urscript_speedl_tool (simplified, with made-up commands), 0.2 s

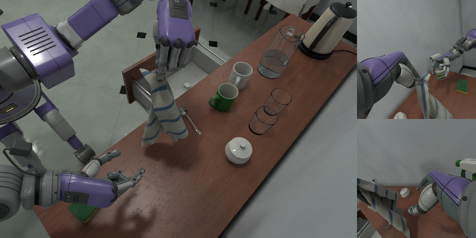R -75 459 158, 50 50 71, 82 -1 -57, 36, tips 15 11 125, 15 82 126, 7 44 74, -10 40 66. L -9 315 295, -14 93 -33, -23 30 93, 0, tips 15 -37 125, 17 -50 125, 7 -45 63, -10 -43 56. Camera 1545, 7 85 52, 100 -8 0

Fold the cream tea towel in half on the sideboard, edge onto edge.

right: speedl(in_tool([-0.003, -0.010, 0.004, 0.20, -0.05, -0.13]), a=5)
right: rq_move(158)
right: set_thumb([0.000, 0.000, 0.000])
right: set_index([0.000, 0.000, 0.000])
right: set_middle([0.000, 0.000, 0.000])
right: set_ring([0.000, 0.000, 0.000])
left: speedl(in_tool([0.020, 0.025, 0.003, 0.00, 0.14, 0.54]), a=5)
left: rq_move(255)
left: set_thumb([0.000, 0.000, 0.000])
left: set_index([0.000, 0.000, 0.000])
left: set_middle([0.000, 0.000, 0.000])
left: set_ring([0.000, 0.000, 0.000])
